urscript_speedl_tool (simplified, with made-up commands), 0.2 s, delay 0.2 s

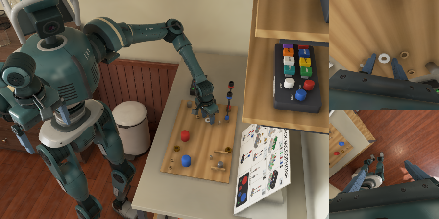R -340 619 567, 0 100 0, -60 0 -80, 110. L 145 1131 1095, 11 99 8, -58 0 82, 45. Base. Camera 1152, -4 69 72, 100 6 0

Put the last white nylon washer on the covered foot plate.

right: speedl(in_tool([0.000, 0.000, 0.000, 0.00, 0.00, 0.00]), a=5)
right: rq_move(0)
left: speedl(in_tool([0.002, 0.002, -0.001, 0.00, 0.00, 0.00]), a=5)
left: rq_move(205)
set_base([0.000, 0.000, 0.00])
